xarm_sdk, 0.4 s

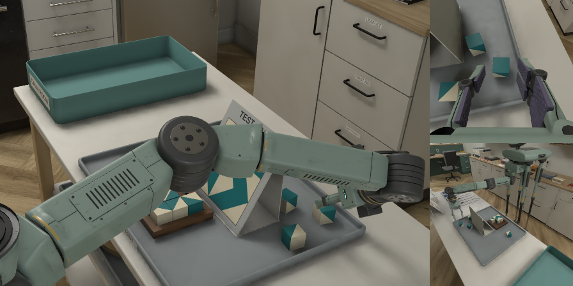R 917 130 82, 10 70 -71, 99 -13 0, 52. Base. Camera 224 -618 828, 41 74 -53, 89 -46 4
arm.set_servo_cartesian([917.3, 129.8, 81.7, 179.9, -44.9, 82.3])
arm.set_gripper_position(371)
base.move(0.0, 0.0, 0.0)

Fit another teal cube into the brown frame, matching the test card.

arm.set_servo_cartesian([918.1, 137.2, 51.0, 179.9, -44.9, 81.8])
